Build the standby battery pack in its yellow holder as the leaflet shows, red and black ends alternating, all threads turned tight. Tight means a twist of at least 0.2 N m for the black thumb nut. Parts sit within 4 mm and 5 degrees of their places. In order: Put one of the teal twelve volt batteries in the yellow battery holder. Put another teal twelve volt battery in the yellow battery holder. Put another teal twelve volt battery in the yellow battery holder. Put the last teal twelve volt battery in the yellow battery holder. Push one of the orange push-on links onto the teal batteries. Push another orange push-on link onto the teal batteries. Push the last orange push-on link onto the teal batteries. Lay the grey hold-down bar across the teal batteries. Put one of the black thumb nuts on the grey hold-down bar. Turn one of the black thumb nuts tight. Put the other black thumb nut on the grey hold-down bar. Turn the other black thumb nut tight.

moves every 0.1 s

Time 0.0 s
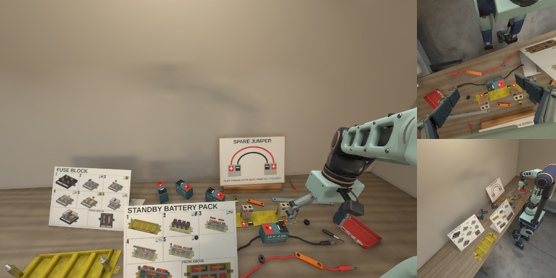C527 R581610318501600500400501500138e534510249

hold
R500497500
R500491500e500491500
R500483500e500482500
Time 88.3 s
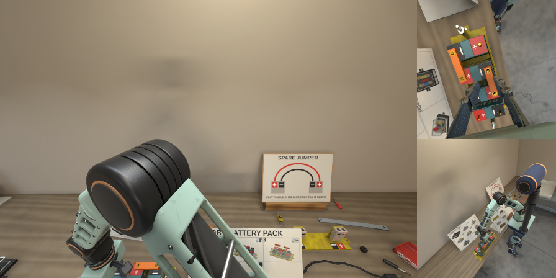C527 R422668303500600500498500400042e477535282

R532481531499508499500
R536491535500510500500
R537497536500511500500
R539499536500511499500
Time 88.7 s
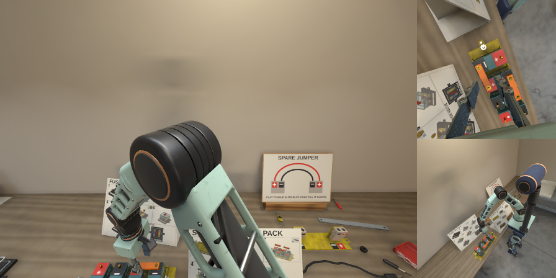C527 R438664319500600499482499402044e487529287

R540498536500511499500
R539496534500510500500
R541496535500511500500
R542497535500511499500
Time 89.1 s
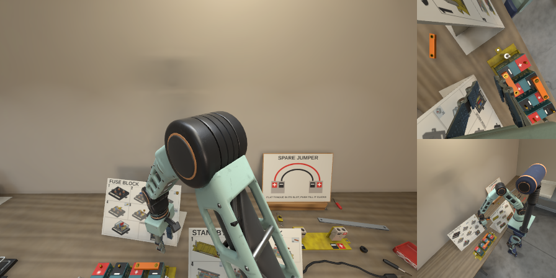C527 R456663334500600499466499406044e496527292

R543498533500511499500
R542498530500511500500
R544499530501511500500
R545501529501511499500
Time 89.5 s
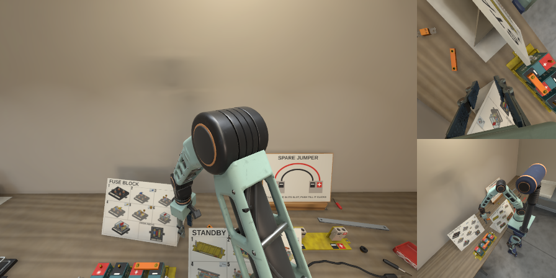C527 R472662346499600499453499412044e505526297

R545503528500511499500
R545504528500511500500
R543510525501510500500
R542520522501510499500
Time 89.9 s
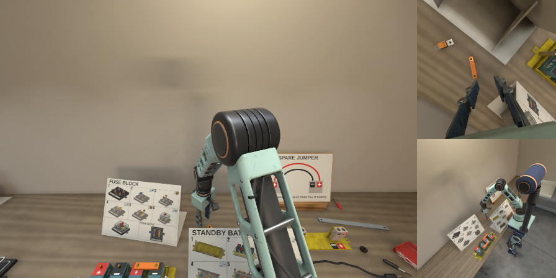C527 R495666359500600500437500422044e512528303

R536528517501509499500
R524532511501505500500e502517522
R516529505500503500500
R508520502
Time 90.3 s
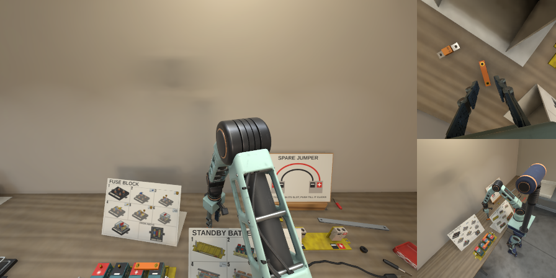C527 R504678363500600499432499427044e514536313

R504512500
R501507500
R501503500
hold
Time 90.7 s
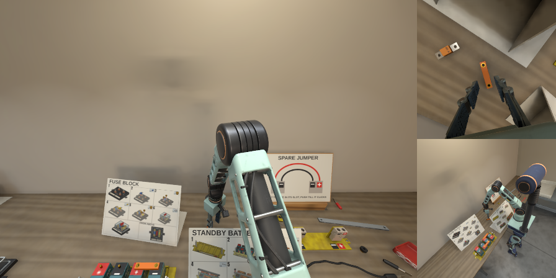C527 R506681363500600500431500427044e514538315

hold
hold
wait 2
R500512499
R501524498
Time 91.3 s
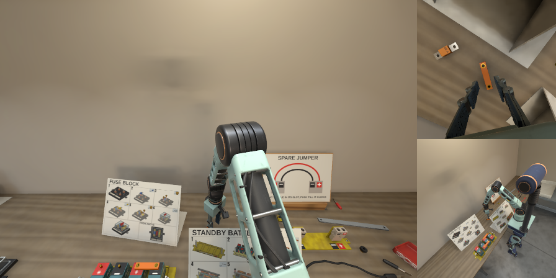C526 R506685363500600500431500427044e514539317

R501529498
R501525500
R501519500501500500500
R500513500
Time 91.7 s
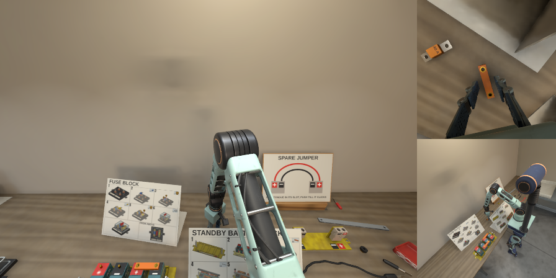C527 R506695362500600500431500427044e513546322

R500507500
R500504500
hold
hold
R500500500500500500465
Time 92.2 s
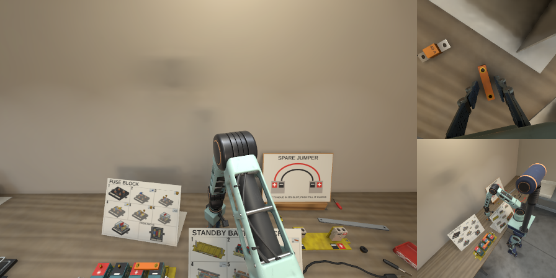C527 R506697362500600500431500427044e513547324

hold
hold
hold
hold
